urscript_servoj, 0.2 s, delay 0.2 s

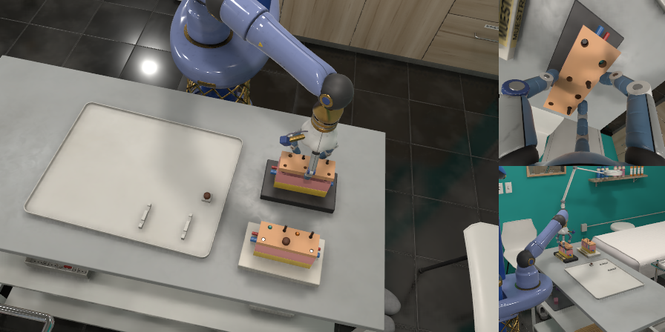R joints -16 58 54 62 -44 79 -120, 511 380 920, 0 0 -100, -100 -4 0, 62, tips 0 -46 146, 32 19 146, -29 18 146. Torso joints 484. Base. Camera 1162 271 1805, -56 -3 -83, -20 98 9
servoj([-0.2739, 1.0057, 0.9359, 1.0765, -0.7652, 1.3860, -2.0980])
rq_move(143)
set_thumb([0.000, -0.046, 0.146])
set_index([0.032, 0.019, 0.146])
set_middle([-0.029, 0.018, 0.146])
set_torso([0.484])
set_base([0.000, 0.000, 0.0000])

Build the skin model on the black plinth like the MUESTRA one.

servoj([-0.2710, 1.0140, 0.9289, 1.0949, -0.7705, 1.3622, -2.0910])
rq_move(171)
set_thumb([0.000, -0.033, 0.145])
set_index([0.031, 0.011, 0.145])
set_middle([-0.027, 0.010, 0.145])
